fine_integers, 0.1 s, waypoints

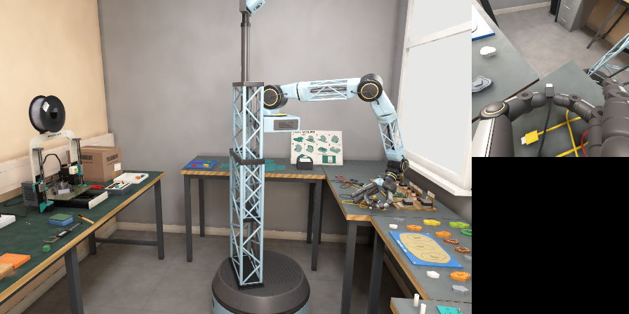R 491 -363 33, -68 -29 -67, -49 86 12, 9, tips 0 -18 159, 30 103 173, 0 14 161, -30 102 173. Base. Camera -506 -1774 635, 19 96 -21, 98 -19 0
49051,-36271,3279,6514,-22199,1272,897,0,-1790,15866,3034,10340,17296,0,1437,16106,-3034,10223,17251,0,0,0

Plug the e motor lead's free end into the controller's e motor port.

49061,-36304,3636,6389,-22214,1229,0,0,-786,15272,3034,10085,17387,0,-163,15192,-3034,9571,17498,67,0,1
